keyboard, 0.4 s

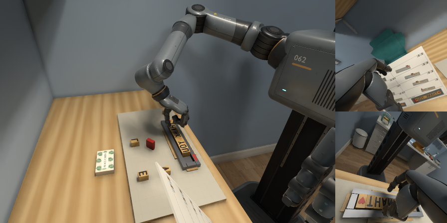R 52 444 611, 0 100 -1, 99 0 -15, 22, tips 17 20 123, 26 73 125, 6 44 74, -13 40 67. L 191 169 140, 0 100 0, 86 0 51, 96, tips 17 13 122, 29 -106 123, 6 -107 125, -18 -107 121. Base. Camera 509, 2 53 85, 100 -4 0

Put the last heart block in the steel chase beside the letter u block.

R> a23 w86 e8
